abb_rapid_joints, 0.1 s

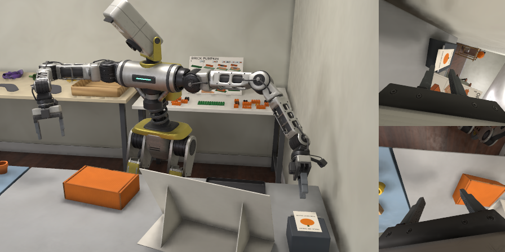R joints 85 75 -85 116 92 -76 8, 412 -289 202, 16 21 -96, -53 84 9, 85. L joints -4 98 -57 60 52 30 -27, 345 757 126, 78 25 -57, 54 17 82, 34. Torso joints 432. Base. Camera 1627 872 853, -86 -37 -36, -39 92 0
T_ROB_R: MoveAbsJ [85.4,75.1,-85.1,115.6,92.3,-75.8,8.3], vmax, fine, tool0;
T_ROB_R: g_MoveTo 85.3;
T_ROB_L: MoveAbsJ [-3.7,98.2,-57.0,60.3,52.3,29.5,-27.3], vmax, fine, tool0;
T_ROB_L: g_MoveTo 34.4;
Set_torso [431.7];
Set_base [0.0,0.0,0.0];

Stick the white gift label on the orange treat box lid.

T_ROB_R: MoveAbsJ [85.4,75.0,-85.2,115.6,92.2,-75.8,8.3], vmax, fine, tool0;
T_ROB_L: MoveAbsJ [-3.7,98.0,-56.7,60.3,52.2,29.2,-27.3], vmax, fine, tool0;
